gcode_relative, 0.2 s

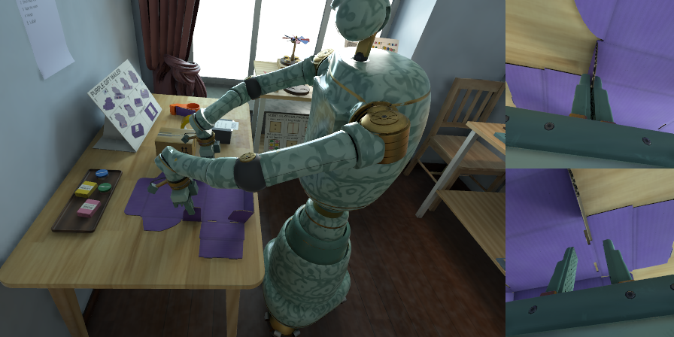R 472 -114 806, -20 1 -98, -3 -100 -1, 35. L 529 114 797, -26 1 -97, -2 -100 0, 2. Base. Camera 429 785 1516, -10 -78 -61, -99 5 11

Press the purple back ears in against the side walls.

T2 G91 G1 X-4.5 Y0.0 Z3.2 A-0.1 B-5.8 C0.1 S0.1
